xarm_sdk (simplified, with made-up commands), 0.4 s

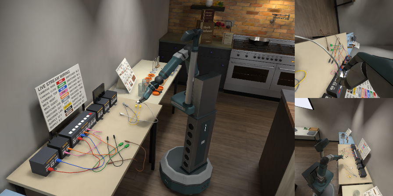R 119 554 1090, 53 41 -74, -61 79 0, 7, tips 16 31 124, 16 60 125, 7 45 62. Base. Camera -1245 1552 2043, 69 -54 -48, -61 -80 3
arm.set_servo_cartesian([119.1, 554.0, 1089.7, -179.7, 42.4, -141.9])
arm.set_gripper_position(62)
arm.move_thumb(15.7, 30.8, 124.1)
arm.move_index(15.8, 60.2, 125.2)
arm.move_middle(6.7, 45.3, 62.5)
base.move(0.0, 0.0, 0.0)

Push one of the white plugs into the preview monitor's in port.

arm.set_servo_cartesian([120.1, 630.0, 992.6, -180.5, 42.9, -142.0])
arm.set_gripper_position(0)
arm.move_thumb(18.8, 56.8, 114.1)
arm.move_index(20.4, 34.6, 114.2)
arm.move_middle(6.7, 45.3, 62.4)
base.move(0.2, 0.0, 0.0)
